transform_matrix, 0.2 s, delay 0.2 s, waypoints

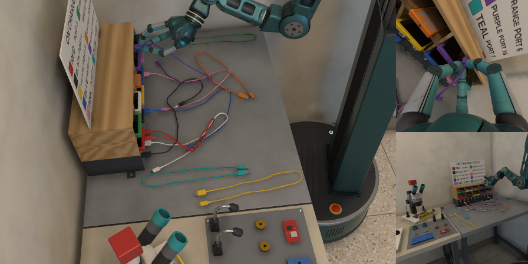R 598 91 194, 91 22 -36, 37 -80 46, 5, tips 0 -9 153, 15 9 152, -5 3 152. Base. Camera 245 1081 1058, 13 -61 -78, -99 -14 -6
matrix: 0.187 0.373 0.909 0.598 0.555 -0.803 0.216 0.091 0.811 0.464 -0.357 0.194; gripper: 0.005; thumb: 0.000 -0.009 0.153; index: 0.015 0.009 0.152; middle: -0.005 0.003 0.152
base: 0.000 0.000 0.000

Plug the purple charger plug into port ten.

matrix: 0.186 0.373 0.909 0.597 0.555 -0.804 0.216 0.091 0.811 0.464 -0.357 0.196; gripper: 0.000; thumb: 0.000 -0.008 0.153; index: 0.013 0.008 0.152; middle: -0.002 0.001 0.150
base: 0.000 0.000 -0.001
